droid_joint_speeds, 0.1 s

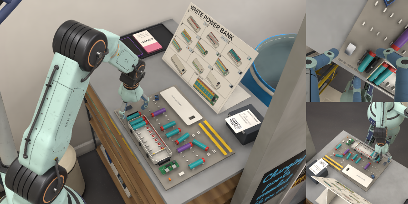R joints -32 27 110 6 32 113, 376 282 56, -1 14 -99, 7 -99 -14, 87, tips 0 -52 147, 45 26 146, -45 26 147. Torso joints 275. Base. Camera 40 -531 1062, 32 59 -74, 88 -48 0

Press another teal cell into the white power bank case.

[0.02, 0.14, -0.02, 0.03, -0.11, -0.05, 0.39, 0.000, 0.000, 0.000, 0.000, 0.000, 0.000, 0.000, 0.000, 0.000, 0.000, 0.000, 0.000, 0.00]
